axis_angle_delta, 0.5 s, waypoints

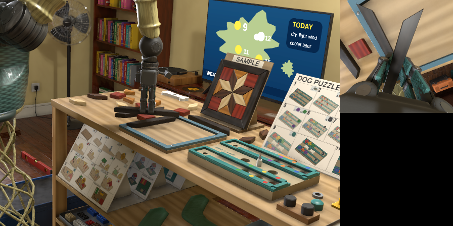R 514 -354 993, 0 0 -100, -77 -64 -1, 29. Base. Camera -739 -1576 1486, 72 64 -28, 68 -73 7

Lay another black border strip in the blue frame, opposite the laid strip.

position: 2.6 -17.7 -1.1; rotation: -0.02 0.00 1.00 31.7; gripper: 0.0
base: 0.0 0.0 0.0
